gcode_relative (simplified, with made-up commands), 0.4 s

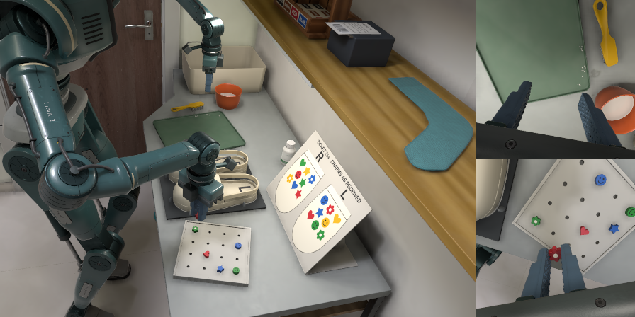R 414 -257 121, 0 0 -100, 77 -64 0, 15. L 389 336 181, 0 1 -100, 0 100 1, 60. Base. Camera 453 -982 868, 5 79 -61, 99 2 10

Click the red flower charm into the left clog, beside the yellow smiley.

T1 G91 G1 X18.6 Y108.0 Z-2.6 A-0.1 B0.0 C15.4 S0.0
